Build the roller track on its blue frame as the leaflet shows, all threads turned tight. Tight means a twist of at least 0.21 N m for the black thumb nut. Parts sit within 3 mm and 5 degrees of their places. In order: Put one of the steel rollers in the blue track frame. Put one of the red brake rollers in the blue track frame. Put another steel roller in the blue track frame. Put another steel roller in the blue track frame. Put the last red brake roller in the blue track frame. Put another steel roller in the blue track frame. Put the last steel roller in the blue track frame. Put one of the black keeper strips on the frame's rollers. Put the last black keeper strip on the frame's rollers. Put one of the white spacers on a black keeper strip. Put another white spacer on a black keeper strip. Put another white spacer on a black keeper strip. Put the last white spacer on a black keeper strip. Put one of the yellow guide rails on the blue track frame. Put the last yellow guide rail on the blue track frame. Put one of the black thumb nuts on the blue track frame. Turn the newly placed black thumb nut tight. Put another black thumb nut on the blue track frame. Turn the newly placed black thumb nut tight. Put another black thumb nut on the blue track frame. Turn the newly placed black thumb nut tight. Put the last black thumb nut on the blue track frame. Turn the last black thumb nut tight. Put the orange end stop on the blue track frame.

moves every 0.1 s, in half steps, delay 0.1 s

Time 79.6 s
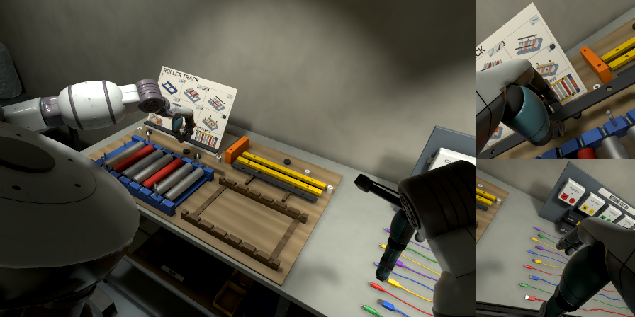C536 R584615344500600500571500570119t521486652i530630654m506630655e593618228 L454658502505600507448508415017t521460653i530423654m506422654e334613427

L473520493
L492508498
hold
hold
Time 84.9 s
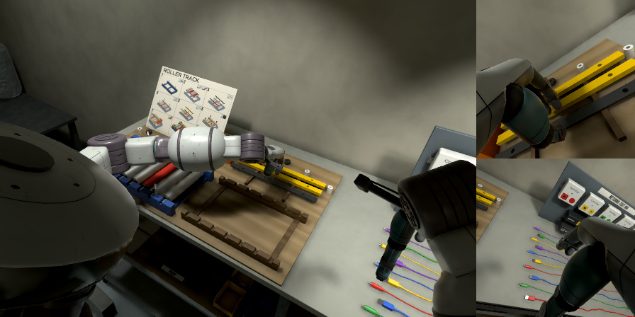C536 R584615344500600500571500570119t521486652i530630654m506630655e593618228 L543679474511598516448519417029t521466653i530418655m506417654e407641444

L500536500
L500528500499500498500
L500522500
L500512500t501499500i500502500m500501500
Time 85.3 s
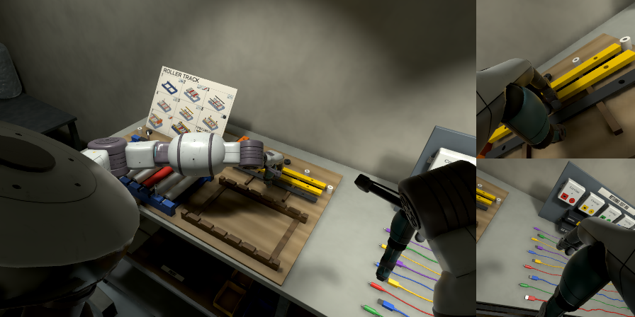C536 R584615344500600500571500570119t521486652i530630654m506630655e593618228 L543685474511598516447520417029t521466653i530418655m506417654e406644443

L498508497491500505500t501496500i500506500m500504500
L497506495484500509500
L498504497488500507500t500496500i500500499m500499500
L499504498t500497500
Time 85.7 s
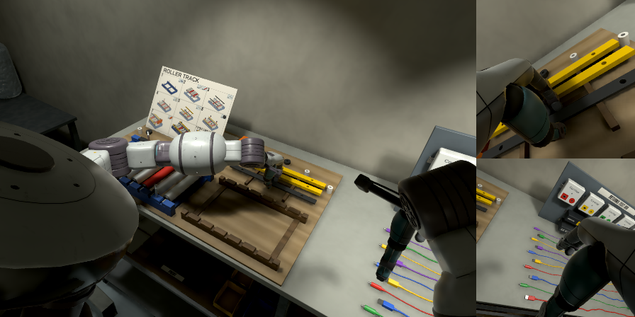C536 R584615343500600500571500570119t521486652i530630654m506630655e593618228 L543686473508599510447513416021t522463653i530422655m506421654e407644443

Lt500497500i500498500m500496501
L500502500498500501500t500499500i500502500m500499501
Lt500493498i500507499m500502500
L501502502t501487496i499510497m500505499
